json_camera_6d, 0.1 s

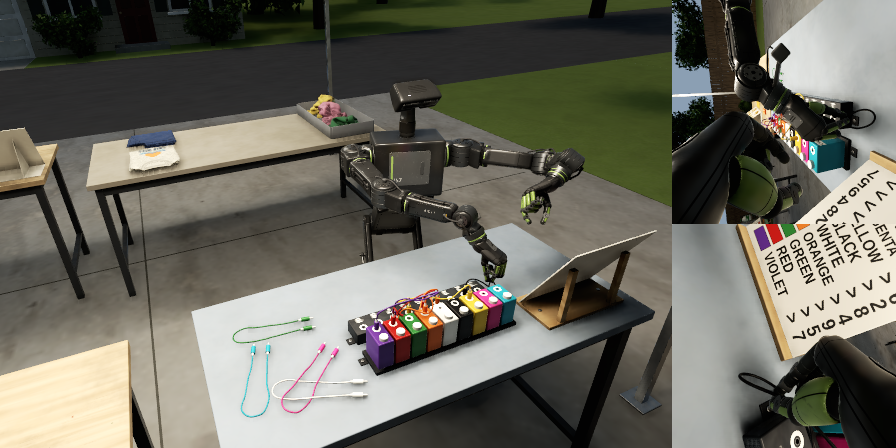R 496 175 1450, -3 93 37, 89 20 -41, 0, tips 15 40 125, 16 53 126, 6 43 74, -10 40 66, -21 39 60. L 617 -11 1392, -8 96 -27, 99 4 -15, 13, tips 15 -27 124, 15 -67 125, 6 -44 74, -10 -40 66, -22 -39 60. Base. Camera 935, -4 -87 -49
{"right": {"position": [0.496, 0.175, 1.450], "rotation": [0.451, -0.319, 0.833, 0.892, 0.198, -0.407], "gripper": 0.000, "thumb": [0.015, 0.040, 0.125], "index": [0.016, 0.053, 0.126], "middle": [0.006, 0.043, 0.074], "ring": [-0.010, 0.040, 0.066], "little": [-0.021, 0.039, 0.060]}, "left": {"position": [0.617, -0.011, 1.392], "rotation": [0.130, 0.281, 0.951, 0.988, 0.044, -0.148], "gripper": 0.013, "thumb": [0.015, -0.027, 0.124], "index": [0.015, -0.067, 0.125], "middle": [0.006, -0.044, 0.074], "ring": [-0.010, -0.040, 0.066], "little": [-0.022, -0.039, 0.060]}, "base": [0.000, 0.000, 0.000]}

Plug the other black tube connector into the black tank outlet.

{"right": {"position": [0.498, 0.167, 1.450], "rotation": [0.451, -0.319, 0.834, 0.892, 0.198, -0.407], "gripper": 0.000, "thumb": [0.016, 0.050, 0.121], "index": [0.018, 0.041, 0.122], "middle": [0.006, 0.043, 0.072], "ring": [-0.010, 0.041, 0.064], "little": [-0.021, 0.039, 0.058]}, "left": {"position": [0.617, -0.011, 1.392], "rotation": [0.130, 0.281, 0.951, 0.988, 0.044, -0.148], "gripper": 0.013, "thumb": [0.015, -0.027, 0.124], "index": [0.015, -0.067, 0.125], "middle": [0.006, -0.044, 0.073], "ring": [-0.010, -0.040, 0.066], "little": [-0.021, -0.039, 0.059]}, "base": [0.000, 0.000, 0.000]}
